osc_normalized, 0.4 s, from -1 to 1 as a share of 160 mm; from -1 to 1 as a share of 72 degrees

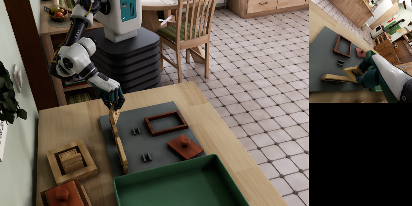R 534 -385 1001, 17 -10 -98, 67 74 4, 7, tips 17 40 122, 23 63 124, 5 62 122, -10 40 66, -21 39 59. Base. Camera 1446 -818 1679, -68 47 -56, 59 80 -5

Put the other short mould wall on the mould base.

[-0.114, -0.580, -0.163, -0.022, 0.033, -0.368, 1.00, 0.000, 0.000, 0.000, 0.000, 0.000, 0.000, 0.000, 0.000, 0.000, 0.000, 0.000, 0.000, 0.000, 0.000, 0.000, 0.000, 0.000, 0.000]
